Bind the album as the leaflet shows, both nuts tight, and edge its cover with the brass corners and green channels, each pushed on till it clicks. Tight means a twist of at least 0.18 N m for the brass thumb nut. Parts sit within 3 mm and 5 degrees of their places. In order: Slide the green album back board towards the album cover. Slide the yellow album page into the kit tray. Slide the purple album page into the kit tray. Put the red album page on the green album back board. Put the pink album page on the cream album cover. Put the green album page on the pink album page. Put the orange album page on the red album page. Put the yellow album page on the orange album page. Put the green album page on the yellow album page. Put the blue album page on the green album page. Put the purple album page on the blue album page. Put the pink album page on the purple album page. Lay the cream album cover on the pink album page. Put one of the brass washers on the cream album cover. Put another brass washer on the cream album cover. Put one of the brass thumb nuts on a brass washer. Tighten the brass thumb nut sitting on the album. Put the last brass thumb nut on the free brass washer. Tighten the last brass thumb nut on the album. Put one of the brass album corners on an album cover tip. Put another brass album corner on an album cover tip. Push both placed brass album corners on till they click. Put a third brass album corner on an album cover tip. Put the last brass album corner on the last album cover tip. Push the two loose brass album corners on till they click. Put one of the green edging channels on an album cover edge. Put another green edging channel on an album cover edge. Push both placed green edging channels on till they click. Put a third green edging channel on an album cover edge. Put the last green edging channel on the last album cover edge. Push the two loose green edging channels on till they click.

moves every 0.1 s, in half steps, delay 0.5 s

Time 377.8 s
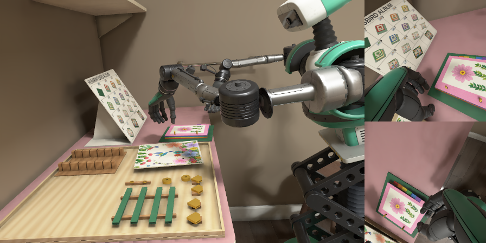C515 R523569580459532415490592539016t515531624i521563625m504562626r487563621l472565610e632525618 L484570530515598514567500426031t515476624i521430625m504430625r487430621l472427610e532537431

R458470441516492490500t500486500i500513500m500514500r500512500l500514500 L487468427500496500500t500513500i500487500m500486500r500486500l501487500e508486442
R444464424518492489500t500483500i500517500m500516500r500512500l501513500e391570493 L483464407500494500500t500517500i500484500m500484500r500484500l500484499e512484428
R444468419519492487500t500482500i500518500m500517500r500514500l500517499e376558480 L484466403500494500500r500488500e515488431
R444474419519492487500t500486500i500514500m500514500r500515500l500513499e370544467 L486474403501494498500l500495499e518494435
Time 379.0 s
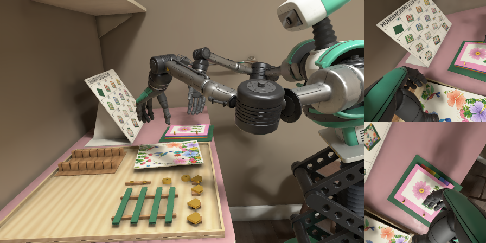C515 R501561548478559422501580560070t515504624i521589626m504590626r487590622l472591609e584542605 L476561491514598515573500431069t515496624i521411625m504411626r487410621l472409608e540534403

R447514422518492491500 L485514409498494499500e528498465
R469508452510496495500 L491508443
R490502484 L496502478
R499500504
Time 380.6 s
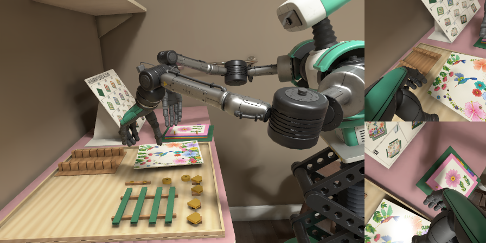C515 R482566520496576436505564576070t515504624i521589626m504590626r487590622l473590609e555535572 L471566458517596521588495453069t515496624i521411625m504411625r487410621l472409608e551536387

R500502494 L508504502502466486500
R502502494 L508504502503466484500e500490500
R502502494 L508504502503466484500
R500502494 L510504501504466487500
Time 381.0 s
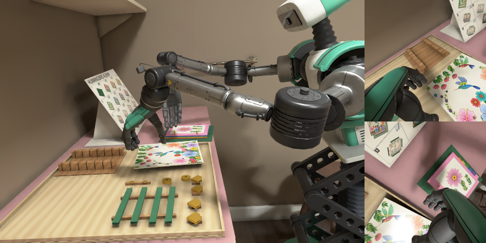C515 R482567519497576436504564576070t515504624i521589626m504590626r487590622l473590609e554536571 L472567459521594528596486476069t515496624i521411625m504411626r487410621l472409608e552535386

R500504494 L510506503504466487500
R499502496 L508504500502466486500
R499502496 L508504502502466486500
R499502496 L508504502502466486500
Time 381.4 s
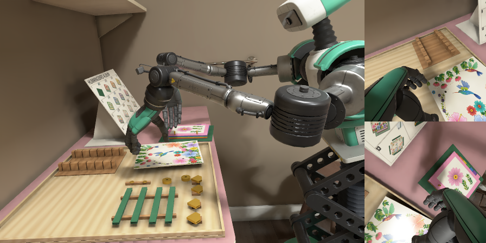C515 R482567518497577436504564576070t515504624i521589626m504590626r487590622l473590609e554536570 L474568459523591535597477498069t515496624i521411625m504411625r487410621l472409608e552535386

R500504494500498500500 L508504500502468486500
R500504494 L508504500504468487500
R500502494 L510504503505466485500
R499502496 L510504503503466484500
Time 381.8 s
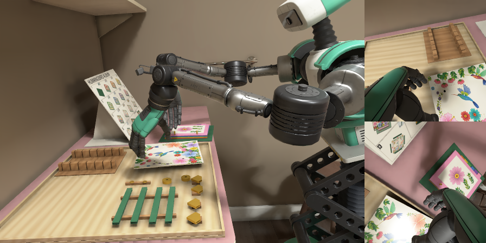C515 R481568517497577436504564576070t515504624i521589626m504590626r487590622l473590609e554536569 L475569460521588543592467522069t515496624i521411625m504411625r487410621l472409608e551534386

R499502496 L508504502502466486500
R499502496 L508504500502466486500
R500502494 L510504501502466486500e494494506
R500504494 L510504501504466487500e494494506
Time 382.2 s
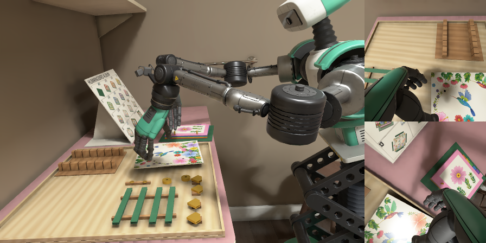C515 R481569515498577436503564576070t515504624i521589626m504590626r487590622l473590609e554536568 L477570460519585550580457543069t515496624i521411625m504411625r487410621l472409608e550534387

R502504494 L510504503504468487500e494498506
R501502496e500494500 L510504503503468484500
R499502496500498500500 L510504503503466484500
R499500496 L510504501504466487500
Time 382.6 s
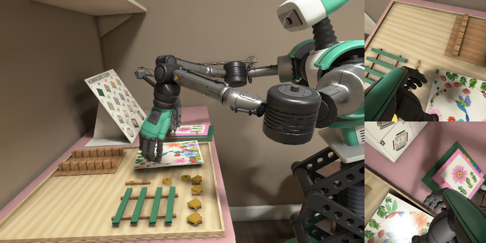C515 R481570514498577436503564576070t515504624i521589626m504590626r487590622l473590609e553536567 L479571461513582556559448562069t515496624i521411625m504411625r487410621l472409608e549534389

R500504494 L510506501504466487500
R500502494 L510504503502466486500
R500502494 L510504503503466484500
R499502496 L510504503503466484500
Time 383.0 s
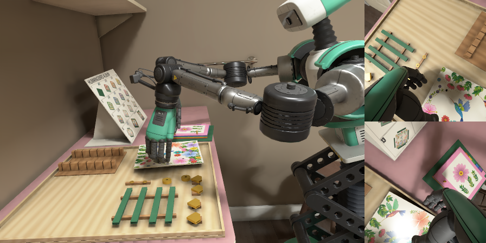C515 R481571513497577436503564576070t515504624i521589626m504590626r487590622l473590609e553536567 L480572462508579560539442571069t515496624i521411625m504411625r487410621l472409608e548534390

R499502496 L510504503502466486500
R501502496 L508502502503474490500
hold
R501500498 L500500500501498498500
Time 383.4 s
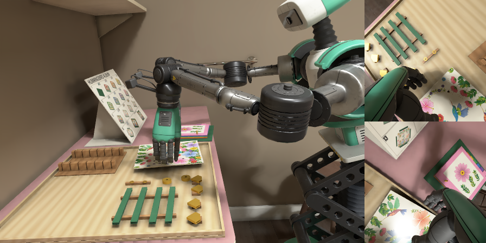C515 R481571512498577436503564576070t515504624i521589626m504590626r487590622l473590609e553536566 L482573462498577564510437577069t515496624i521411625m504411626r487410621l472409608e547534392

hold
hold
R502522494 L499512504
R504542489 L498526506
